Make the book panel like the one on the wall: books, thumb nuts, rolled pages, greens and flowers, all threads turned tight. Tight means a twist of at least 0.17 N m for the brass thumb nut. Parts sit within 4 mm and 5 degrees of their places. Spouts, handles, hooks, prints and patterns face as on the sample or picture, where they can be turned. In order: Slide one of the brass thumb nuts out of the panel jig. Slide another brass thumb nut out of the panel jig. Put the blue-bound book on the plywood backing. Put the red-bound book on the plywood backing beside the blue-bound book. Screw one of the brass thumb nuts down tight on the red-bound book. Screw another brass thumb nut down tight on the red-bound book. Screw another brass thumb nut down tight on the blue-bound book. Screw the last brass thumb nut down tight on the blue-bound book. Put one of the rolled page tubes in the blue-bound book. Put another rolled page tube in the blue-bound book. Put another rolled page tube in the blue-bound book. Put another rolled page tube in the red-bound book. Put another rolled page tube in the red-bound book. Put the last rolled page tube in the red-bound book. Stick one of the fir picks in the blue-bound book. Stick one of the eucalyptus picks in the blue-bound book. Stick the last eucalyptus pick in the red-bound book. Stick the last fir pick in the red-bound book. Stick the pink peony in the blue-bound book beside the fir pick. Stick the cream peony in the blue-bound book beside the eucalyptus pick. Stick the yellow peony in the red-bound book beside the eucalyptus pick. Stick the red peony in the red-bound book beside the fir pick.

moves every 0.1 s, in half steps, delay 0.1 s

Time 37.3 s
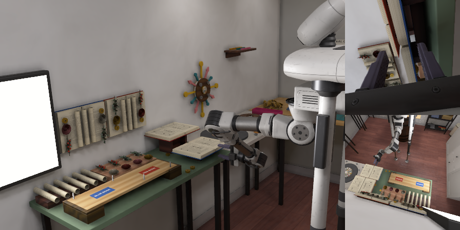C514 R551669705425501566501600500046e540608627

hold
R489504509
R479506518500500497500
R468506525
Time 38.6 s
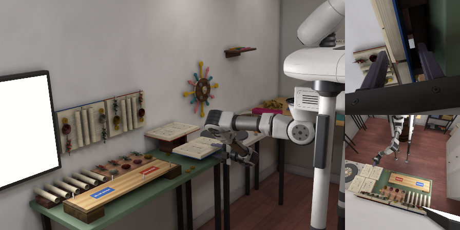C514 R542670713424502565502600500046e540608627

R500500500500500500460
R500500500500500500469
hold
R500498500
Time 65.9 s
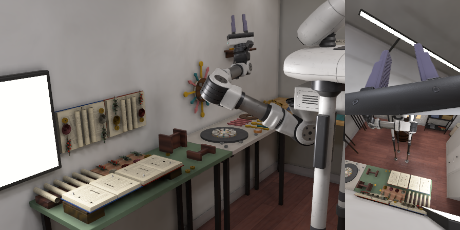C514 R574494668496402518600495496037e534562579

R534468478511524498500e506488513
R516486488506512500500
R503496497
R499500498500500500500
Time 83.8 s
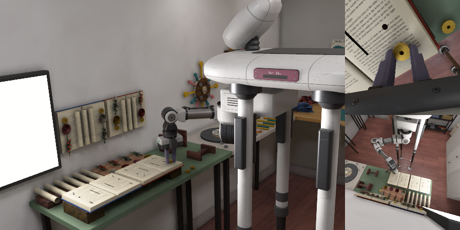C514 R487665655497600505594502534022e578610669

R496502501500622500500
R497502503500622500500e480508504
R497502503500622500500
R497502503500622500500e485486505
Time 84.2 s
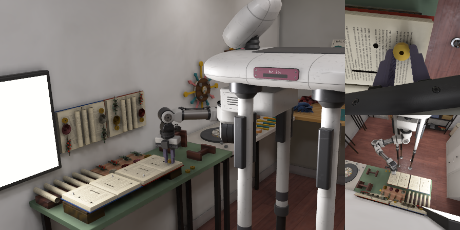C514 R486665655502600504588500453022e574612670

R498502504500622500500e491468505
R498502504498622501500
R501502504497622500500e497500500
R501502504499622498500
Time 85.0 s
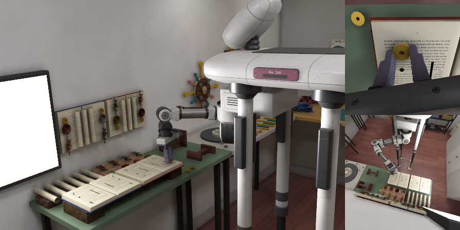C514 R485665657505600495445498417022e572611671

R504502502497622500500
R506502500497622500500e520510493
R504502499500620500500
R506502498500620500500e520506493
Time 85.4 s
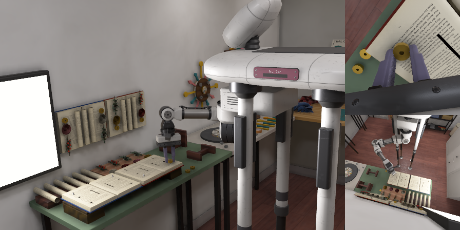C514 R486665657500600492401499486022e576613670

R506502498498620501500
R505502496497622500500
R505502496499620498500e516508494
R503502497500614500510
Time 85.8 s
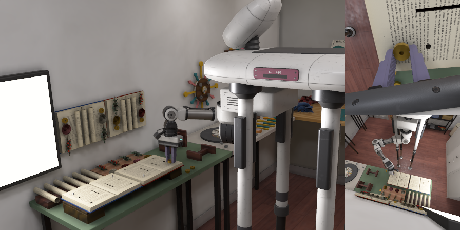C514 R487665657495600493423501563022e580615668

R503502497500574500508
R502502499500532500500
hold
hold
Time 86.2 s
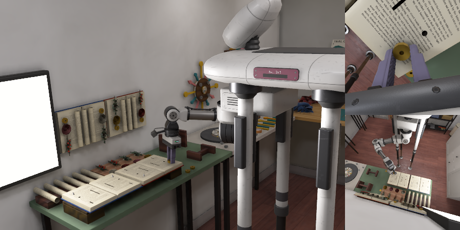C514 R487665656493600496457501590030e581616668

hold
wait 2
R499500498503450500500
R497500500506400500500e493486504
R497500500507372499500
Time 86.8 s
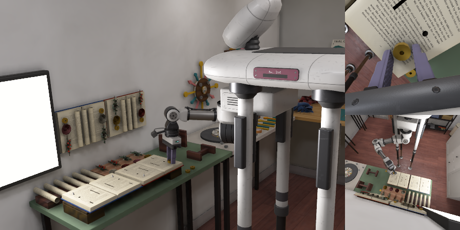C514 R487665656493600495448500585030e581616668

R497500500509370498500e490482506
R497500497507370499500
R497498500506370498500e490482506
R497498500506370498500
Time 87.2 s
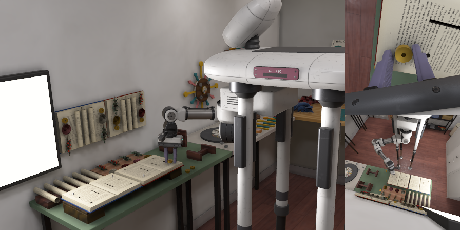C514 R487665656496600497401497513030e579613669

R497500500503368497500e488484505
R499500498503368497500
R500500500502370499500e494486502
R500500500502370499500
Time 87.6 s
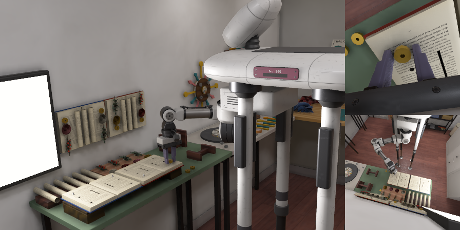C514 R486665656499600498428498431030e577610670

R500500500500370500500
R500500500500368500500e500496500
R500500500500368500500
R500500500500370500500e498486501
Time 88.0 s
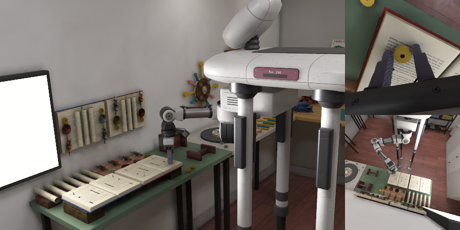C514 R486665656500600498509498400030e577609670

R500502500500370500500
R500500500500370500500
R499498498498368501500e500494500
R499500498498368501500
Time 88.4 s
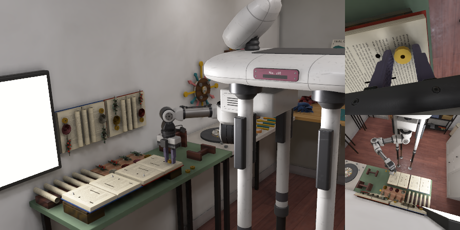C514 R486665656500600498584499445030e576608670

R500500500501370502500
R500500500501370502500e500496500
R500500500500370500500
R500500500500370500500e503492500
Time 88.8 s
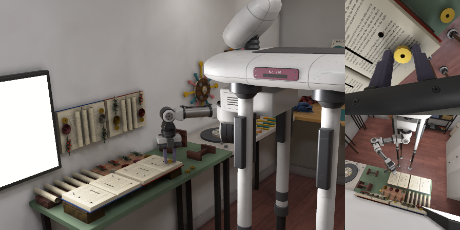C514 R486665656499600498595501532030e577607670

R500498500500370500500
R501500502500368500500
R500502500500376500489e500500500
R500500500498418501500
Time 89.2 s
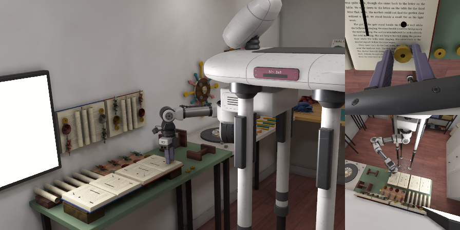C514 R486665656500600498534502594030e576606670

hold
hold
hold
R500500500500500500500
hold
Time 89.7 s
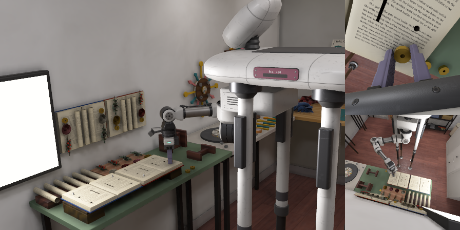C514 R486665656499600498499502600024e577606670

hold
R500500500500546500500
R500500500500592500500e497500500
R500500500500620500500
R500500500500620500500e497498500
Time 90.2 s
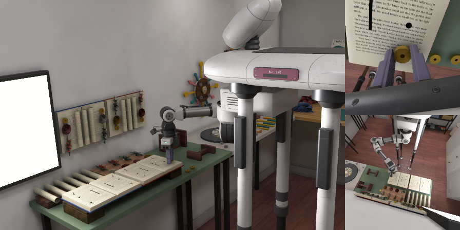C514 R486665656499600498547502588024e577607670

R500500500500620500500
R500500500499620498500
R500500500499622498500e500504500
R500500500499622498500
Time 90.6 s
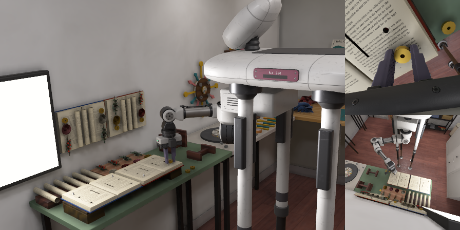C514 R486665656499600498594502535024e577607670

R500500500500622500500e497498500
R500500500500620500500
R500500500499620498500
R500500500499622498500e500502500
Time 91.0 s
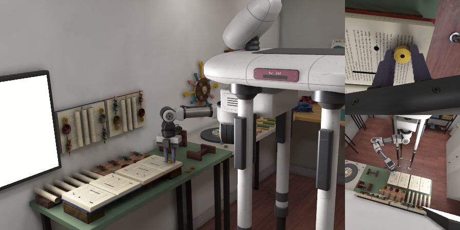C514 R486665656499600498589500454024e577608670

R500500500499622498500
R500500500499620498500
R500500500499620498500e497506500
R500500500499622498500
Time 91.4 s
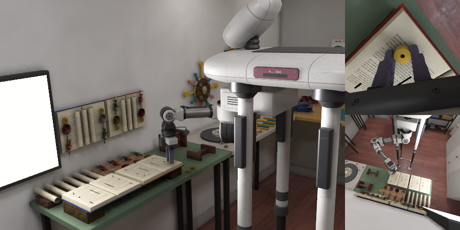C514 R486665656499600498526498403024e577609670

R500500500499622498500e498498501
R500500500500622500500
R500500500500620500500
R500500500500620500500e499508498
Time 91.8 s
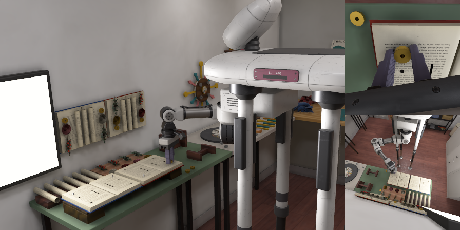C514 R486665656499600498446498416024e577609670

R500500500500620500500
R500500500500622500500e500500500
R500500500499622498500
R500500500499622498500
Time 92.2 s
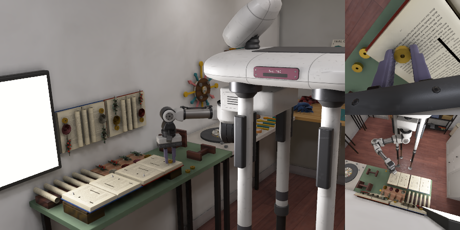C514 R486665656499600498401499484024e577611670

R500500500500620500500e500506500
R500500500500620500500
R500500500500620500500
R500500500500614500510e499506498
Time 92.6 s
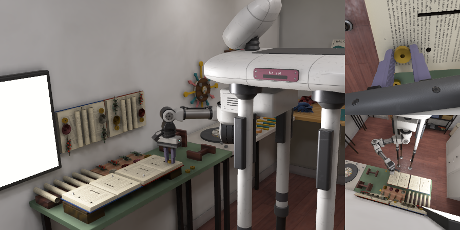C514 R486665656499600498421501562024e577612670

R500500500500576500506
hold
hold
R500500500500500500500
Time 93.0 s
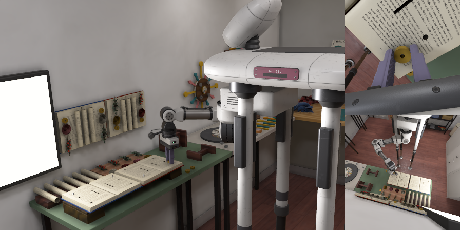C514 R486665656499600498455501589029e577613669

hold
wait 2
R500500500500454500500
R500500500500408500500
R500500500500380500500e498490501
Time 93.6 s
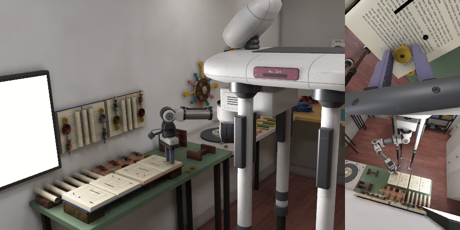C514 R486665656499600498447501585030e577613669

R500500500500380500500
R501500502500378500500e501484502
R500500500500378500500
R500500500500378500500
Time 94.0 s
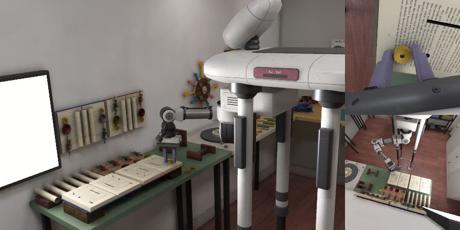C514 R486665656499600498402500519030e577612670

R500500500500380500500e500496500
R500500500500380500500
R500500500500380500500e498486501
R500502500500378500500
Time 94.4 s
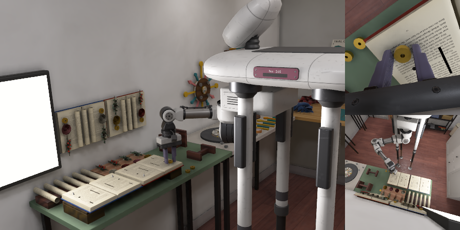C514 R486665656500600498420498440030e577610670

R500500500500378500500
R500500500500378500500e500496500
R500500500500380500500
R500500500500380500500e503492500
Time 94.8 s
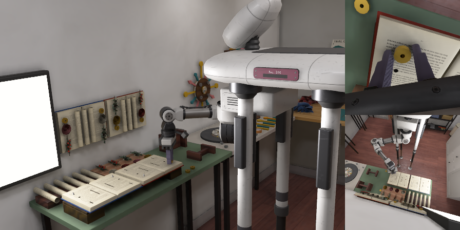C514 R486665656500600498491498400030e576609670

R500500500500380500500
R500500500500378500500
R500500500500378500500e501494502
R500500500500380500500
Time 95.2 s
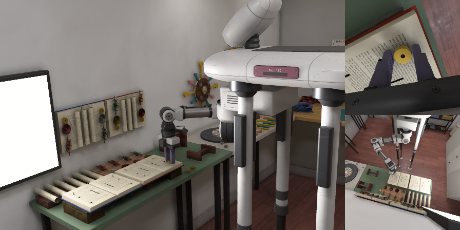C514 R486665656500600498575499434030e576608670

R500500500500380500500e506492500
R500498500498378501500
R500500500498378501500
R500502500500380500500e503496500
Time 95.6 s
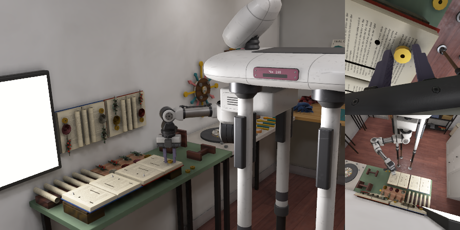C514 R486665656500600498600500500030e577607670

R500500500500380500500
R502500499500380500500
R500500500500378500500e500498500
R500500500500378500500
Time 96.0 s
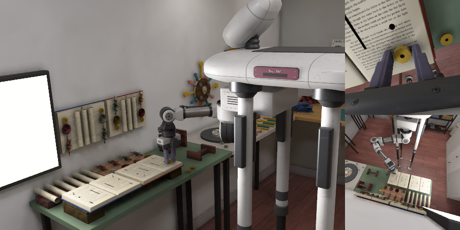C514 R486665656500600498567502574030e577607670

R500500500500386500490
R500500500500426500500e503496500
R500500500500468500500
hold
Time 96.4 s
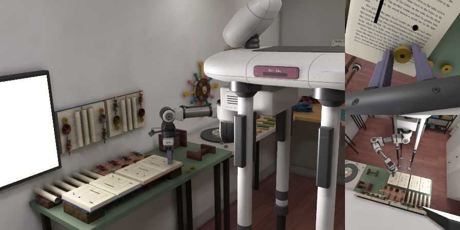C514 R486665656500600498499502600030e577606670

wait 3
R500500500500500500497
hold
hold
R500500500500548500500
